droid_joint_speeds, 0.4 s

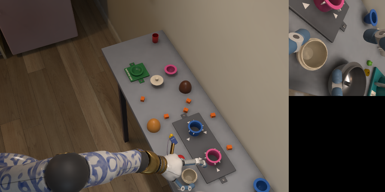R joints 24 52 32 107 30 -33 16, 707 -4 83, 79 -6 -61, 23 -89 39, 84, tips 0 -50 146, 43 25 147, -43 25 147. Torso joints 542. Base. Camera 429 -417 1181, 14 57 -81, 97 -23 0

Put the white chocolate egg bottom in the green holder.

[0.03, 0.22, 0.05, -0.06, -0.12, -0.13, -0.01, 0.41, 0.000, 0.000, 0.000, 0.000, 0.000, 0.000, 0.000, 0.000, 0.000, -0.002, 0.000, 0.000, 0.000]
